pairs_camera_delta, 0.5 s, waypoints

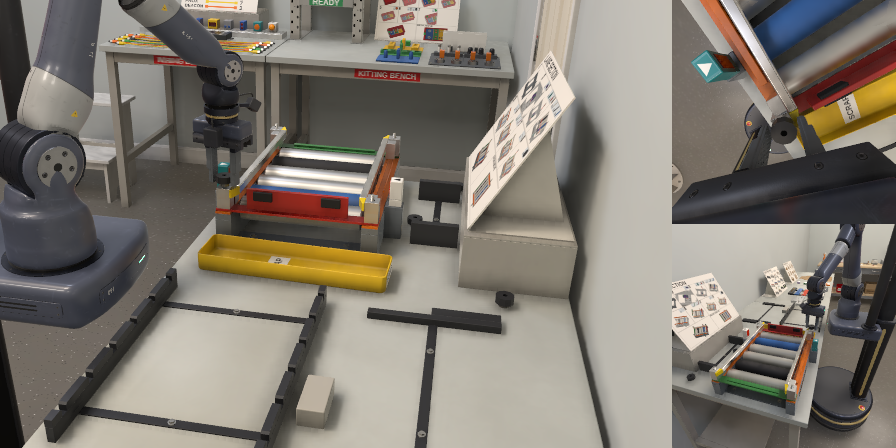R -227 -94 1448, -3 91 42, 91 19 -35, 39. Base. Camera 666, 3 -91 -42

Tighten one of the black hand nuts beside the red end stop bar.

position x=+0 y=+0 z=+0 rotation rx=+2.2 ry=-55.8 rz=-25.8 | base forward=+0 left=+0 turn_left=+0.0
